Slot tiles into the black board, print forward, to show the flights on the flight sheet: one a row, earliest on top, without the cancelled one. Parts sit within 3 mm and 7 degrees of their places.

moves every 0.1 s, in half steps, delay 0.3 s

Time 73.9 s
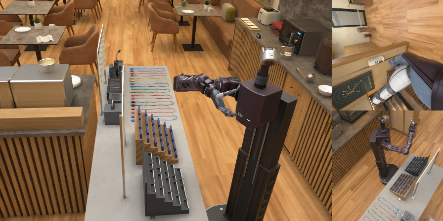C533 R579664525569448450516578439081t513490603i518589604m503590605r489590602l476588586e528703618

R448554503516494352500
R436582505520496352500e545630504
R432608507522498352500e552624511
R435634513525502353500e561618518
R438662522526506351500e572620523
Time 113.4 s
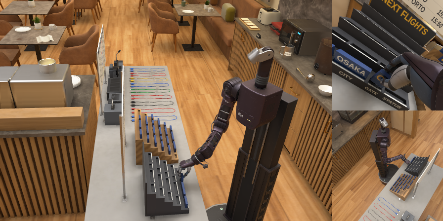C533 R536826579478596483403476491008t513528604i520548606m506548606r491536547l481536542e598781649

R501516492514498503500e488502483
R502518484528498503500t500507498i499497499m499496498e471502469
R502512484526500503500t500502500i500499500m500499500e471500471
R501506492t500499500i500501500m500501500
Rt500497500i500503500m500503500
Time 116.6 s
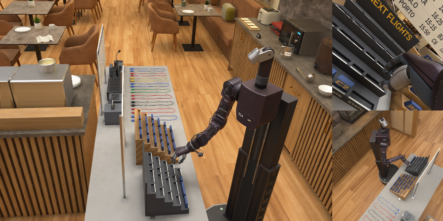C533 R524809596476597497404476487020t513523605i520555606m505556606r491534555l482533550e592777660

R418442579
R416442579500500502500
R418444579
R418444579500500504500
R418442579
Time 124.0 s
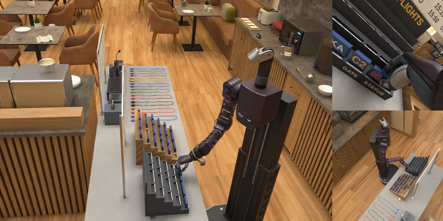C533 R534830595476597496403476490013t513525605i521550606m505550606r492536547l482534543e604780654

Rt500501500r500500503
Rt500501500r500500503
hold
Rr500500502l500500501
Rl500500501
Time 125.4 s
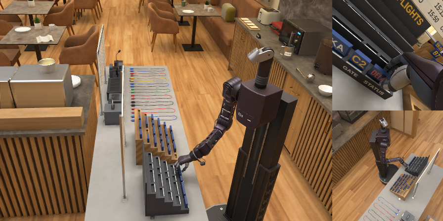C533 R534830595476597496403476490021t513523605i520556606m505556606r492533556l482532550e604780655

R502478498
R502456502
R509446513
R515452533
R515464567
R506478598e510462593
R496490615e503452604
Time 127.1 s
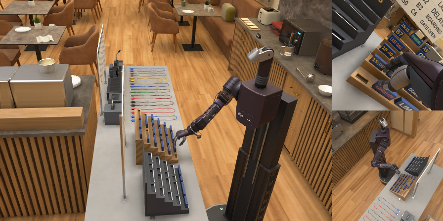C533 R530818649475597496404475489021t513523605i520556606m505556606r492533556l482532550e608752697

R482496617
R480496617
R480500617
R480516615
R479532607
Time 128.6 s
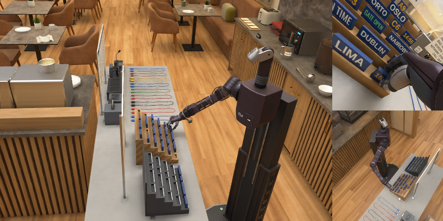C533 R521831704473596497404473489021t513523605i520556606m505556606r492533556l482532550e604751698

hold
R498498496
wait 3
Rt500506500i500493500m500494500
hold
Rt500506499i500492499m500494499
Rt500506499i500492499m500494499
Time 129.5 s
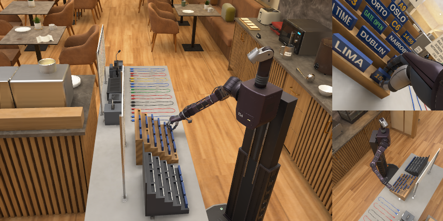C533 R521830703473596497404473489019t513524605i520555606m505555606r492533556l482532550e603751698

Rt500501499i500497499m500494499
Rt500504499i499497499m500499499
Rt501509497i499496498m500499498r500501498l500501498
Rt501512496m500499498r500500497l501500498
R500496498t501511497m500497499
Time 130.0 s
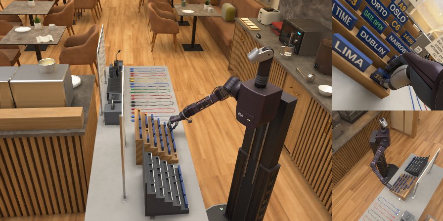C533 R521830703473596497404473489010t512526605i520548606m505548605r492533556l482532550e603751698

R500480498i499495498r500500498l501500498
R502462496t501509498i498494498r500500498
R513444491r500500498l500500498
R526436479
R533438446r500500498l500500498
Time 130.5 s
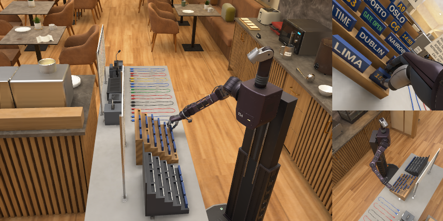C533 R521827703473596497404473489008t513528604i520549606m505549605r492534552l483533547e604748700

R529450410
R518466383
R509484376498500500500r500501498l500501498e496504498
R505492373496500498500
R505494373
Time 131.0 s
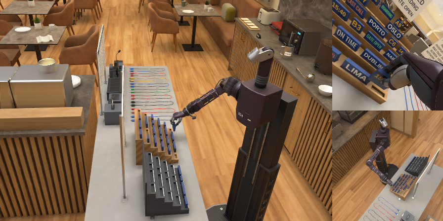C533 R527815689473596497404473489008t512528605i520548606m505549605r492533550l482533545e612738706

R505494373
R507494373498498498500r499501499l500501499
R505494373496498498500
R505494373e470556463
R505494373496500498500e469562453
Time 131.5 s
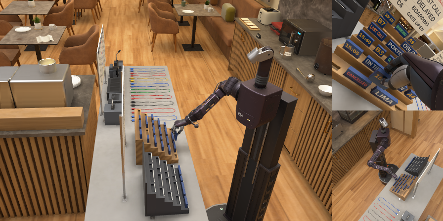C533 R528813660474596495404473490008t512528605i520548606m505549605r492535548l482534543e608745702

R505494373
R505494375496500498500
R505494373496498498500
R507494373
R507494373498498498500e478562408
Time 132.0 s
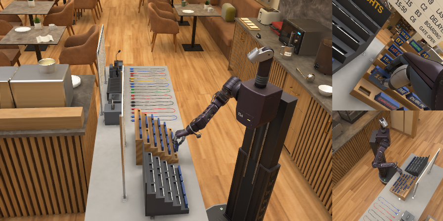C533 R529812630475596493404474491008t512528605i520548606m505549605r491535547l482535543e602761689

R505494375498500498500e478556402
R505494375496500498500
R505494373
R507494375496498498500
R507494375
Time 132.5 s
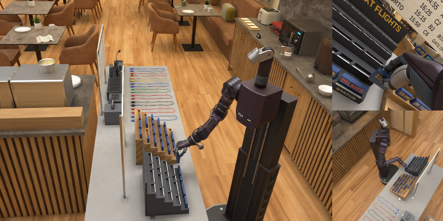C533 R531811600476597490404475491008t512528605i520548606m505549605r491535547l482535543e597776666

R507494375496500498500e484516391
R507492375
R507492375498500498500
R507494375498498498500
R507496377496498498500e473484398
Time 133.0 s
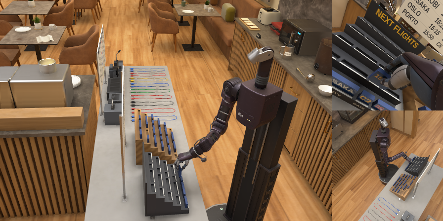C533 R532809571477596488403476491008t512528605i520548606m505549605r491535547l482535543e594782639

R500506381e446474411
R491520392e429466421
R484534421e435466438
R485538451e453474459
R490528479e474484481
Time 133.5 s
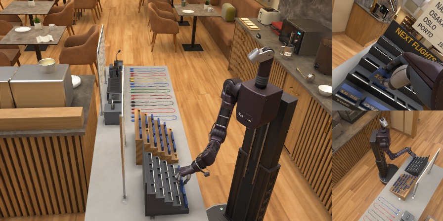C533 R532810542477596486403476491008t512528605i520548606m505549605r491535547l482535543e586777615

Ri500496499r500501499e489494493
hold
R502498500500500500500
R502500500
hold
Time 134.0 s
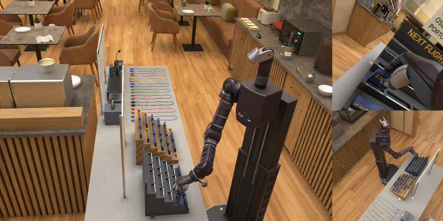C533 R530816535478596486403476491008t512528605i520549606m505549605r491536547l482535543e580773610

R502502500500502500500
R500506500498506500500e493496495
R498510500498508500500e489496495
R496514504e486496499
R499512506e490498503
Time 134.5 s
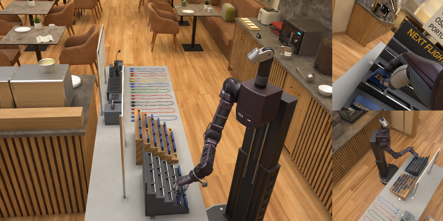C533 R530816535478596486403476493008t513528605i521549606m505549605r491536547l482535542e580773609

R501512506e494500505
R502514500508500499500e495494488
R503520490520500502500e488482465
R503516486522500502500t501505499i499497499m500498499e487476455
R503508490514500503500t499500500i499500500m500499500
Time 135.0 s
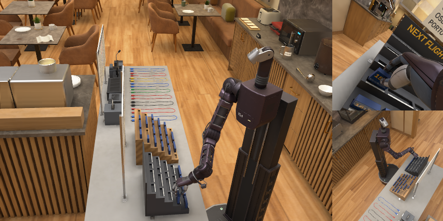C533 R529820537477597487403477495008t513528605i521549606m505550605r491536547l482535542e577772609

Rt500498500i500502500m500502500
Rt500496500i500505500m500504500
Rt501495500i500508500m500507500r500500501l500500501
Rt500496500i500506500m500505500r500498505l500498504
Rt500499500m500502500r500499504l500499503
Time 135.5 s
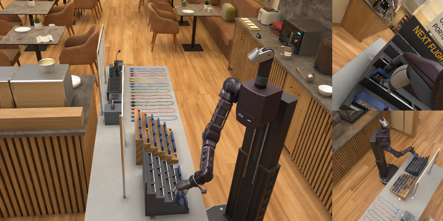C533 R529822535476597498403476492013t512526605i520551606m506551605r491536547l482535542e576769603

Ri500500499r500498504l501498503
Rr500499504l501500504
hold
Rr500501503
Rr500500502
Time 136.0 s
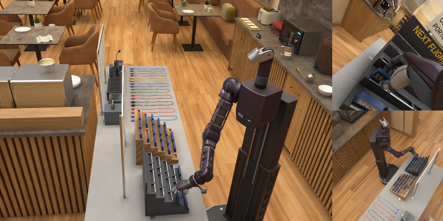C533 R529822535476597497403476492020t513523605i520556605m506556605r492534552l482533547e576769604

Rr500500501l500500501
hold
hold
R502500502
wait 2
R502500500
hold
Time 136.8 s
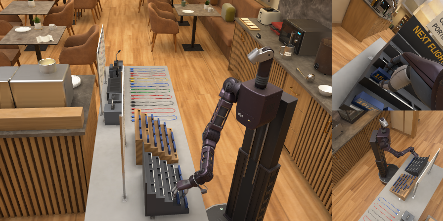C533 R529822535476597497403476492020t513523605i520556605m506555605r492534555l482533550e576769604

hold
R502478500e487498507
R504456504e479498514
R509442513e501512526
R511444531e540530534
R505456564e558544556
R490466596e552544577
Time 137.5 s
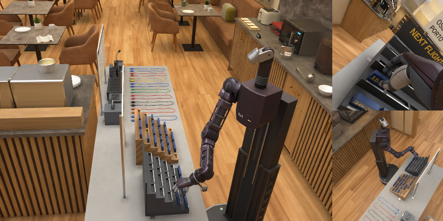C533 R530815536476597497403476492020t513523605i520556605m506555605r492534555l482533550e574770606

R474474615e541536588
R464478618e522526592
R458482619502500502500
R458482615
R460480613500498502500e500502593
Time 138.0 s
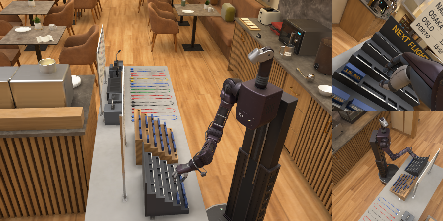C533 R527807557477597497403476492020t513523605i520556605m506555605r492534555l482533550e585779623

R462478613500498502500e520502578
R462478613e539504562
R462480613502500502500e532500559
R462480613502500504500
R460480615
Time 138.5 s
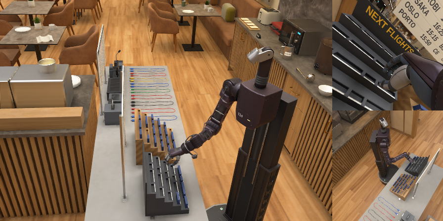C533 R517802584476597496404475491020t513523605i520556605m506555605r492534555l482533550e587780644

R460480613
R460480613
R461480611500498502500
R461480611
R461478611
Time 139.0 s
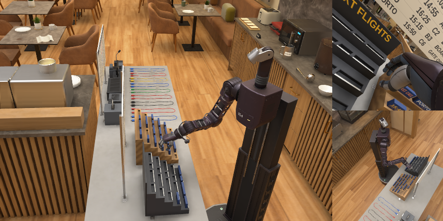C533 R507797612474597497404474490020t513523605i520556605m506555605r492534555l482533550e587775663

R460478613e489440586
R460478613502500502500
R460484613
R468504612500498502500
R475528605
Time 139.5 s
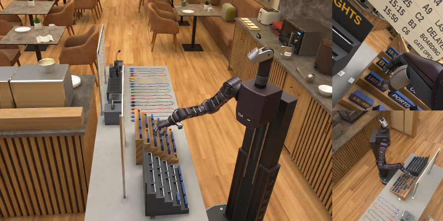C533 R497792639473596497404473489020t513523605i520556605m506555605r492534555l482533550e585763684

R484546578
R493552547
R498548516
R500540504502502500500
R502524498
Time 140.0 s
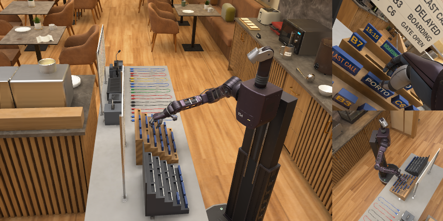C533 R491799661473596496405472488020t513523605i520556605m506555605r492534555l482533550e586754693

R502510498
hold
hold
hold
hold
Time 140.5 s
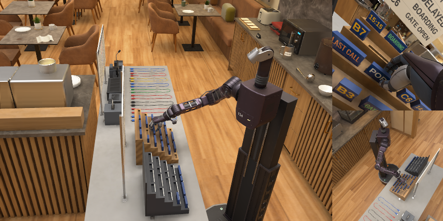C533 R491804662473596497405473489020t513523605i520556605m506555605r492534555l482533550e587757691

R499498494
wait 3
Rt500506500i500496501m500495500
hold
Rt500506500i500495500m500495500
Rt500506500i500493500m500494500
Rt500501500i500493500m500499500
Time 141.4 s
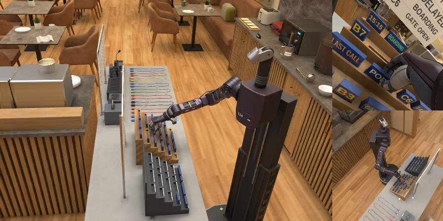C533 R491804661473596497405473489016t513525605i520554606m506553605r492534555l482533550e587757691

Rt500504499i499498499m500498499
Rt501509497i499498498m499497498r500500499l500500499
Rt501513496i499497498m499496498r500500497l500500498
R500498498i499496498
R500482498i499494498m500494497l501500498
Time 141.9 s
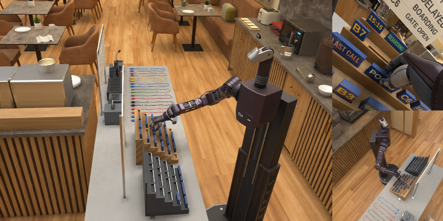C533 R491804661473596497405473489010t512527605i520549606m506550606r492534555l482533550e587757691

R502462496r500500498l501501498
R515444490m500494498r500500498
R532440481
R549450451r500500498l500500498
R554466418e520526482
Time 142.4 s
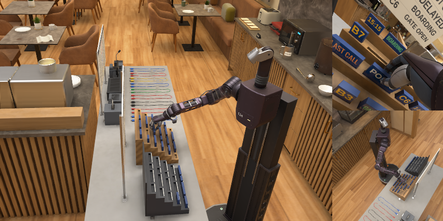C533 R491800661473596497405472489008t512529605i520550605m506550605r492534552l482534547e587755693

R549488394
R541506389498500498500r500501498l500500498
R535518390
R535520392
R535520392498498498500
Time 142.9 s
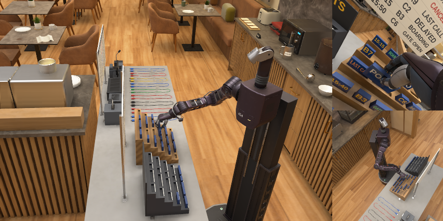C533 R502792646472596497405472489008t512529605i520550605m505550606r492534549l482534545e592762687

R535518392496498496500i499495499r500501499l500501499
R535518392
R535518392496500498500e506538421
R535520394498500498500e508532421
R537520392498500498500e511528416
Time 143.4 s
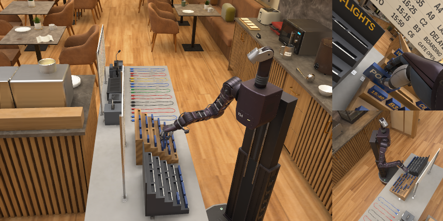C533 R510796620474597495404474489008t512529605i520550606m505550606r492535548l482535543e593774669

R537520394498500498500e513524414
R537520392496498498500
R535518394
R535518394496500498500
R535518396498500498500
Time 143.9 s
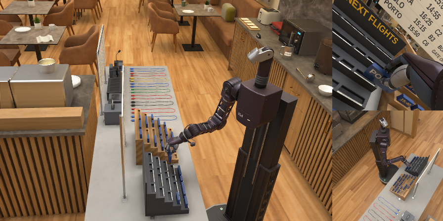C533 R519801595476597493404475490008t512529605i520550606m505550606r492535547l482535542e595781649

R535522394498500498500
R529530394e491496431
R520542399e472492443
R506550425e462492464
R497548452e463492478
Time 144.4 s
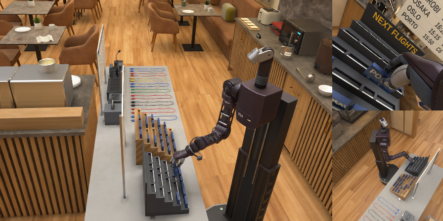C533 R527806570477597491403476490008t512529605i520550606m505550606r492535547l482535542e598782629

R496530478e475496493
R499512492
hold
hold
hold
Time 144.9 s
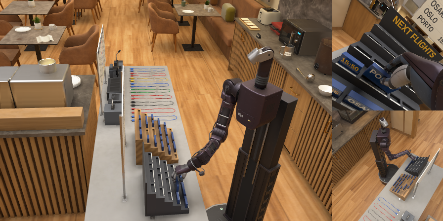C533 R527816556477597491403476490008t512529605i520550606m505550606r492535547l482535542e592780624

hold
hold
R502500502
hold
hold
hold
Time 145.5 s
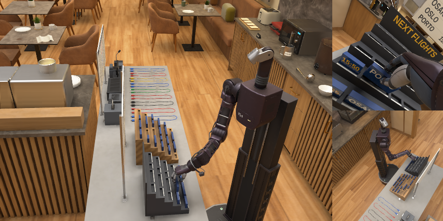C533 R528816556477597491403476490008t512529605i520550606m505550606r492535547l482535542e592780624

R498504498
R496510498502500500500
R496512500
R500512504
R501510506
R502512504502500500500
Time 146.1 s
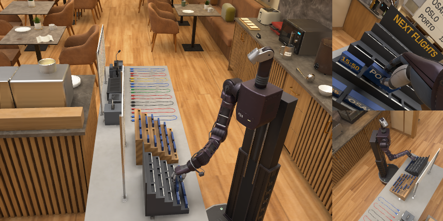C533 R527817556477597491403476490008t512529605i520550606m505550606r492535547l482535542e591780624

R502516498508500501500
R503520490514500501500t501509497i499496498m500496498r500501500
R501514490512500501500t500503499i500499499m500499499r500501500
Rt500499500i500501500m500501500r500499500
Rt500497500i500503500m500503500r500499500
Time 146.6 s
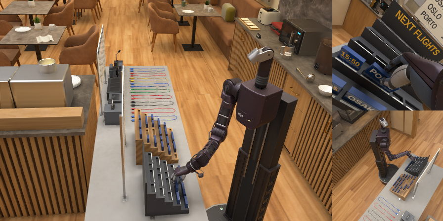C533 R527820557477597494403476489008t513529605i520550606m505550606r492535547l482535542e591780622

Rt500495500i500505500m500505500
R502500500t500494500i500506500m500506500r500499503l500499503
Rt500496500i500504500m500504500
Rt500499500i500501500m500501500r500499506l500498505
Rl500499502
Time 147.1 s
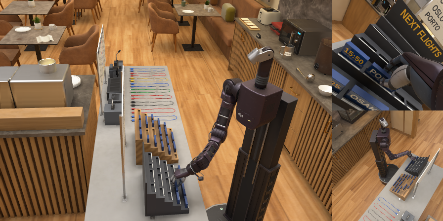C533 R527822556477597498403477488016t512525605i520553605m506554605r492535547l482535542e591780621

hold
Rr500500503l501500503
Rl501500501
Rl500500501
Rl500500501
